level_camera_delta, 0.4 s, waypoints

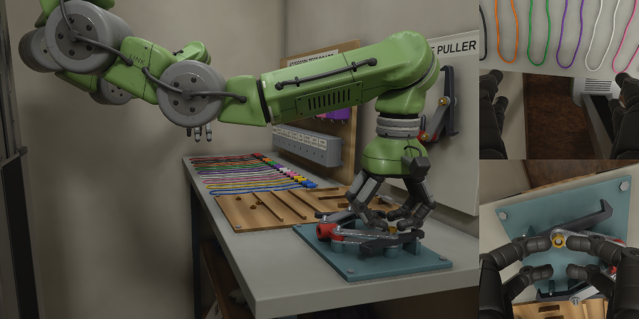R 235 215 557, -1 100 7, -100 0 -4, 14, tips 18 -15 130, 18 15 131, -18 15 131, -18 -15 131. L -137 140 1199, 0 100 0, 31 0 -95, 126, tips 18 74 147, 18 -74 147, -18 -74 147, -18 74 147. Base. Camera 259, 0 18 98, 100 1 0

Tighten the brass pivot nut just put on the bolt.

R486500492500388500501t500500500i500501500m500500500r500500499 L500500500500500500500 B500500500
